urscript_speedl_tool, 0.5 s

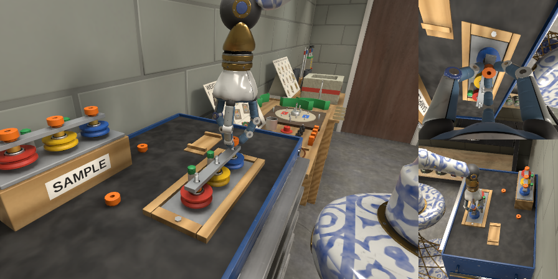R 54 214 488, 0 100 0, 67 0 -75, 22, tips 0 -17 147, 17 10 147, -18 10 146. Base. Camera 295, 0 41 91, 100 -1 0

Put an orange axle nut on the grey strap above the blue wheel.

speedl(in_tool([0.000, 0.000, 0.007, 0.00, 0.00, 0.08]), a=5)
rq_move(242)
set_thumb([0.000, 0.003, -0.001])
set_index([-0.001, -0.001, 0.000])
set_middle([0.001, 0.001, 0.000])
set_base([0.000, 0.000, 0.000])
